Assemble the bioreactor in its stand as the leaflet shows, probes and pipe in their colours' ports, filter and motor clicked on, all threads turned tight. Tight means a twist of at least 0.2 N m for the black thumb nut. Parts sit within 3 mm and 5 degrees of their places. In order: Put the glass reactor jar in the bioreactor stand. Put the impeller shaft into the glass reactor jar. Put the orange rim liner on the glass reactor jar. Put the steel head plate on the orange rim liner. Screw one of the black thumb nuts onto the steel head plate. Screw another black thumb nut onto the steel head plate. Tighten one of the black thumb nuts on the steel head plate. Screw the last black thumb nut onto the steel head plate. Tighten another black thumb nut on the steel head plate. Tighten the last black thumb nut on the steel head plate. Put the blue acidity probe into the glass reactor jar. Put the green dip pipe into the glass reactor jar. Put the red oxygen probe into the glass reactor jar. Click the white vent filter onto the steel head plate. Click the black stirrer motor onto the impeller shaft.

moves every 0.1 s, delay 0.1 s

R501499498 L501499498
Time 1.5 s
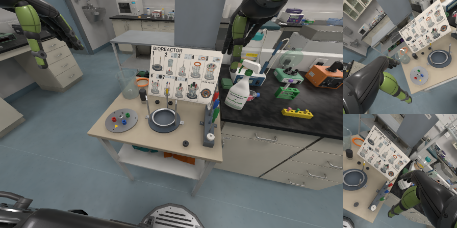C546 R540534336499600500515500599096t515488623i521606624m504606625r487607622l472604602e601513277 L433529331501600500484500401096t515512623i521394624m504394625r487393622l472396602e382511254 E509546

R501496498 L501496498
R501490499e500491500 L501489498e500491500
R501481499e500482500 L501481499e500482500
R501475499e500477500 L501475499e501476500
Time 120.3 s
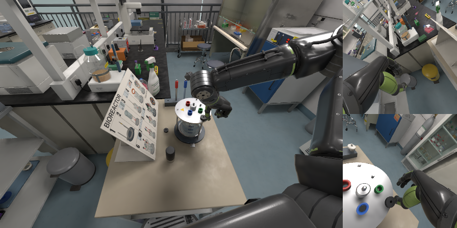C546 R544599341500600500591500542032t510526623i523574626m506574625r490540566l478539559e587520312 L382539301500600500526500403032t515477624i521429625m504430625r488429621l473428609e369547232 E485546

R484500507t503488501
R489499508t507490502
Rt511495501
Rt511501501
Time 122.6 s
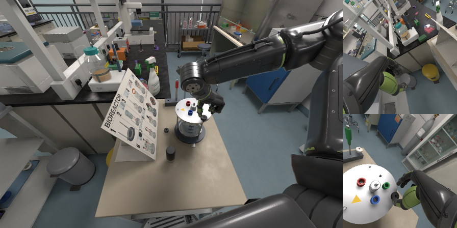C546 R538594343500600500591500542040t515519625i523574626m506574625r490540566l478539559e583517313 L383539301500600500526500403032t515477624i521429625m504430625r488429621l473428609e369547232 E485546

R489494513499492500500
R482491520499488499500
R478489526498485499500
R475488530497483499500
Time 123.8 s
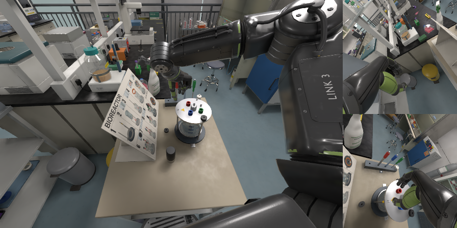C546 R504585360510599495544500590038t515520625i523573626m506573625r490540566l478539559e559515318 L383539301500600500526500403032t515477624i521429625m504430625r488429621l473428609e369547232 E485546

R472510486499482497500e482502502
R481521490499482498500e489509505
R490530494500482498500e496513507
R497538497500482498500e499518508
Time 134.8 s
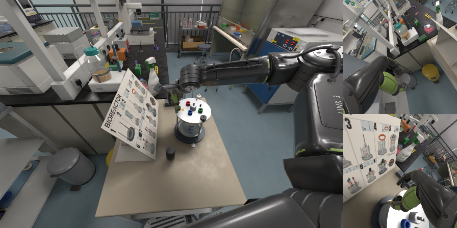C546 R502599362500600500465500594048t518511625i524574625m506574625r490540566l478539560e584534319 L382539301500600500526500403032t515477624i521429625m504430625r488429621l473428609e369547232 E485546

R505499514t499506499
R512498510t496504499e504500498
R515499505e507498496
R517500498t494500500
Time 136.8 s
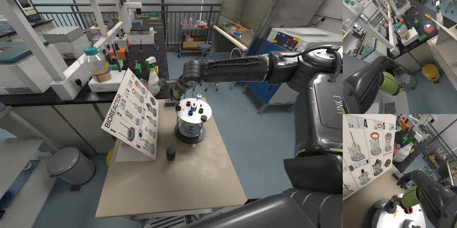C546 R508599367500600501465499594032t518527623i524574625m506574625r490540566l478539560e589534316 L383539301500600500526500403032t515477624i521429625m504430625r488429621l473428609e369547231 E485546

R505501483t496491501
R497501482t499488502
R491500483t502487502
R491500488t507488502
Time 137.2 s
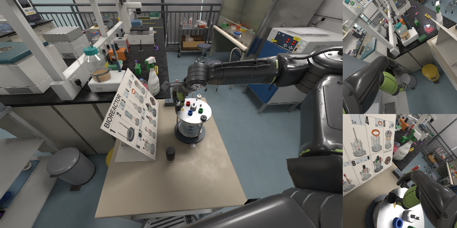C546 R509599361500600500465500594036t507523623i524574625m506574625r490540566l478539560e590534315 L382539301500600500526500403032t515477624i521429625m504430625r488429621l473428609e369547231 E485546

Rt511493501
Rt510499500
Rt507503500
R499499500t504505500
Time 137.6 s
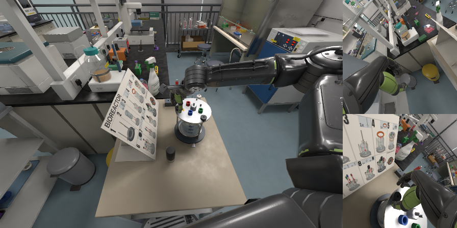C546 R507599360500600500465500594048t516511625i524574625m506574625r490540566l478539560e590534317 L382539301500600500526500403032t515477624i521429625m504430625r488429621l473428609e369547232 E485546

R494499500t502507500
R489499501t500508500
R488499506t500510499
R491499511t498509499
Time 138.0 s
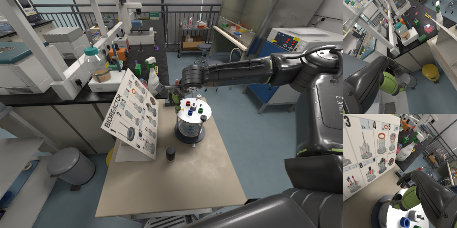C546 R503599360500600500465500594045t519514625i524574625m506574625r490540566l478539560e585534319 L382539301500600500526500403032t515477624i521429625m504430625r488429621l473428609e369547232 E485546

R498499514t497507499
R505499513e497499501
R511499510t498499500
R515499505t498497500
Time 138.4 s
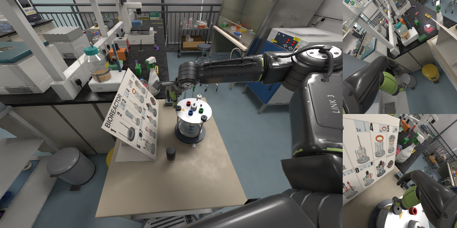C546 R503599366500600500465500594036t517523624i524574625m506574625r490540566l478539560e585534318 L383539301500600500526500403032t515477624i521429625m504430625r488429621l473428609e369547232 E485546

R516500498
R515500492t497494501
R511500487t497492501
R506501482t498489502
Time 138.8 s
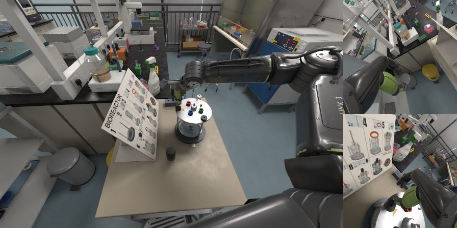C546 R509599366500600501465499594032t515527623i524574625m506574625r490540566l478539560e590535316 L383539301500600500526500403032t515477624i521429625m504430625r488429621l473428609e369547231 E485546

R498501481t501487502
R490500483t504488501
R484499490t507492501
R482499497t509498500
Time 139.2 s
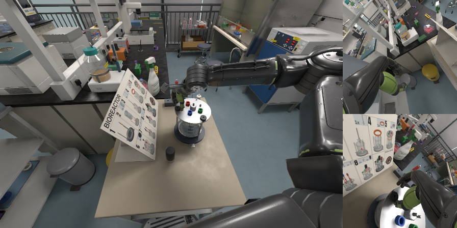C546 R507599360500600500465500594046t509513624i524574625m506574625r490540566l478539560e588535317 L382539301500600500526500403032t515477624i521429625m504430625r488429621l473428609e369547232 E485546

R484499505t508503500e483496507
R489500511t506508500
R497499514t502508500
R505499514t500507500
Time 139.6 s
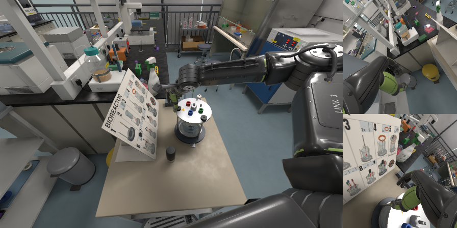C546 R502600363500600500465500594045t519514625i524574625m506574625r490540566l478539560e584534319 L383539301500600500526500403032t515477624i521429625m504430625r488429621l473428609e370547232 E485546

R511499510t498505500
R515499505t496504500
R517500498t495501500
R516500492t493498500
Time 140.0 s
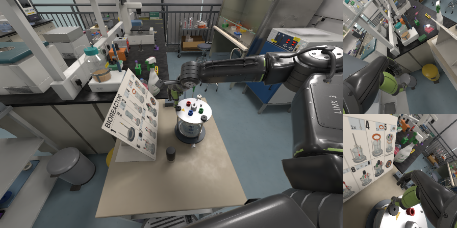C546 R506599367500600500465500594035t520524624i524574625m506574625r490540566l478539560e588535318 L383539301500600500526500403032t515477624i521429625m504430625r488429621l473428609e370547231 E485546

R512501487t494494500
R506501483t495490501
R498501481t499488501
R491500483t502487501
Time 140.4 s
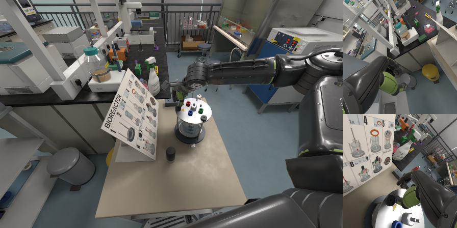C546 R509599363500600501465500594033t509526623i524574625m506574625r490540566l478539560e590535315 L383539301500600500526500403032t515477624i521429625m504430625r488429621l473428609e369547231 E485546

R485500489t507490501e488496505
R481499496t510495501e483495507
R483499505t511501501
R488499511t509508501
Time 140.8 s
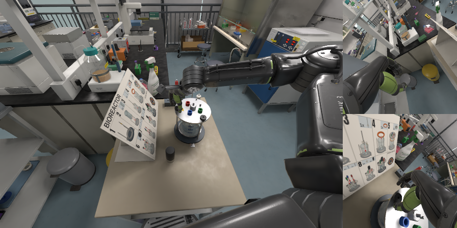C546 R504600360500600500464500593052t512508624i524574625m506574625r490540566l478539560e585534319 L382539301500600500526500403032t515477624i521429625m504430625r488429621l473428609e369547232 E485546

R497499514t505511500
R504499514t501510500
R511499510t499507500
R516499505t497505500
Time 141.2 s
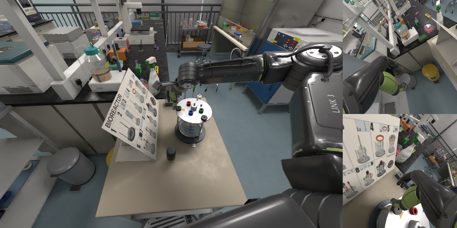C546 R503600366500600500465500594040t520519625i524574625m506574625r490540566l478539560e585535319 L383539301500600500526500403032t515477624i521429625m504430625r488429621l473428609e370547232 E485546

R517499498t496502500
R515500492t495498500
R511501487t495494500
R506501483t496490501
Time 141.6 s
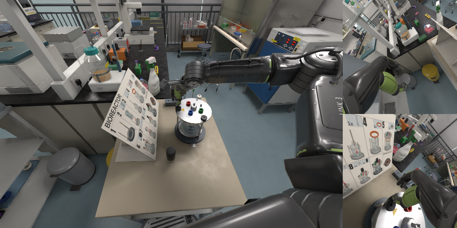C546 R509599366500600501465499594030t517529623i524574625m506574625r490540566l478539560e590535316 L383539301500600500526500403032t515477624i521429625m504430625r488429621l473428609e369547231 E485546

R498501481t498487501e500496499
R491500483t502485502
R491500488t506487501
R493499493t510493501
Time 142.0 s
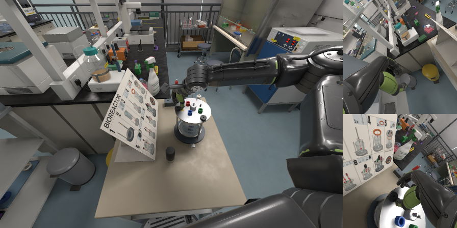C546 R508600360500600500465500594043t507516624i524574625m506574625r490540566l478539560e589534316 L382539301500600500526500403032t515477624i521429625m504430625r488429621l473428609e369547231 E485546

Rt510499501
Rt506503500
Rt504505500
Rt501506500
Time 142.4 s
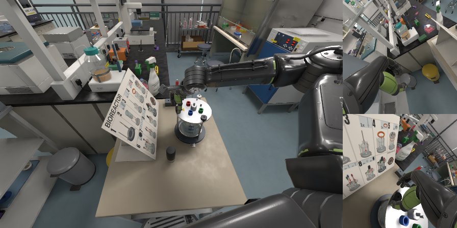C546 R507600360500600500465500594048t518511625i524574625m506574625r490540566l478539560e589534317 L382539301500600500526500403032t515477624i521429625m504430625r488429621l473428609e370547232 E485546

R502499500t500508500
R502499500t499506500i500498500m500498500
Rt498519497i499492499m500491498r500500498l501501498
Rt499531493i499486497m500486496r500500497
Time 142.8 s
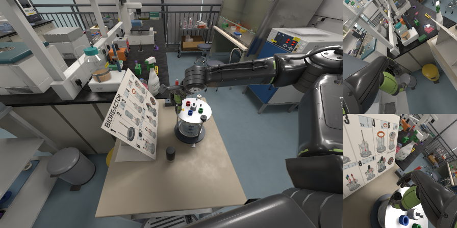C546 R507600359500600500465500594045t518513625i524573625m506573625r490540566l478539560e589534317 L382539301500600500526500403032t515477624i521429625m504430625r488429621l473428609e369547232 E485546

Rt500532492i499488497r500500497l501500497
Rt497504500i501508501m500508502r500500502l500500502
R497499505r500500502l500500502
R491499506t496501500r500500502l500500502
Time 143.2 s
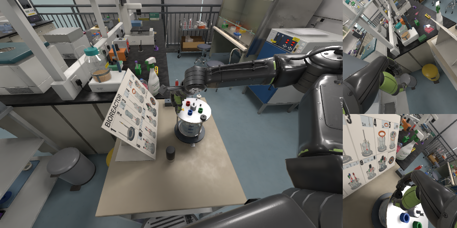C546 R507600359500600500465500594035t517517625i523567624m506568624r490540565l479539558e589534318 L382539302500600500526500403032t515477624i521429625m504430625r488429621l473428609e369547233 E485546

R488500507r500500501
R488500510t499510499
R494499514t499514499
R501499516t498515499
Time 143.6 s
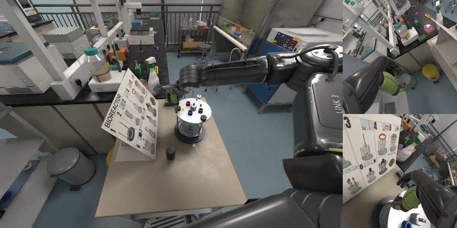C546 R502600362500600500465500594046t516512625i524574625m506574625r490540566l479539559e584534319 L382539302500600500526500403032t515477624i521429625m504430625r488429621l473428609e369547232 E485546

R509500514t497511498
R515500509t497506499
R517499502t499500500
R515499495t500497501
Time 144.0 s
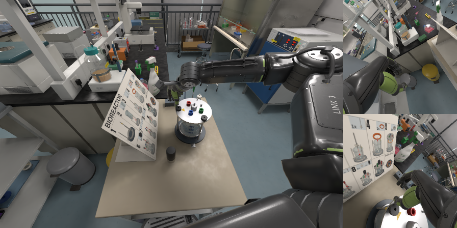C546 R506600367500600500465500594032t514526623i524574625m506574625r490540566l479539559e587535318 L383539301500600500525500403032t515477624i521429625m504430625r488429621l473428609e369547232 E485546

R511499489t500495501
R507500485t501494501e508497495
R501500483t502491501
R494500484t503489501
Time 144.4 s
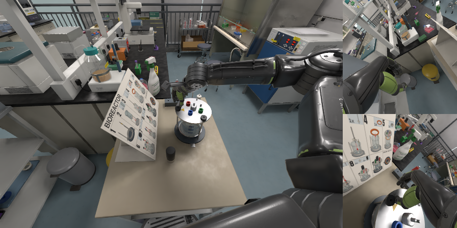C546 R510600363500600501465499594033t511526623i524574625m506575625r490540566l479539559e591535315 L382539301500600500526500403032t515477624i521429625m504430625r488429621l473428609e369547231 E485546

R491500487t505491501
Rt508493501
Rt511497501m500496499
Rt510501501
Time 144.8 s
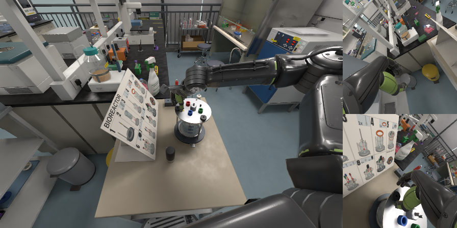C546 R508600360500600500464500593047t511513624i524574625m507577626r490540566l479539559e590534316 L382539301500600500526500403032t515477624i521429625m504430625r488429621l473428609e369547232 E485546

Rt509504501
R498500499t507507500m499497499
R492500500t506509500
R487500502t503510499
